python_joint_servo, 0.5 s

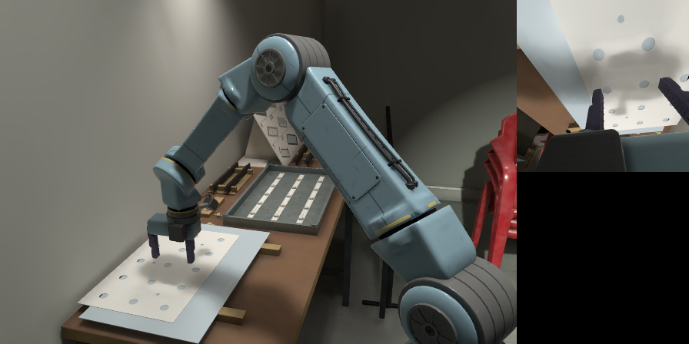R joints 33 42 14 96 -28 50 -115, 557 -223 73, 0 -1 -100, 100 0 0, 72. Torso joints 529. Base. Camera 138 548 583, 30 -89 -35, -95 -30 -3
arm.servo_j([0.580, 0.737, 0.241, 1.677, -0.483, 0.877, -2.015])
arm.gripper.move(0.072)
torso.move(0.529)
base.move(0.000, 0.000, 0.000)

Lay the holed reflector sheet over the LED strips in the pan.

arm.servo_j([0.577, 0.760, 0.240, 1.682, -0.479, 0.845, -1.999])
base.move(0.000, -0.001, 0.000)
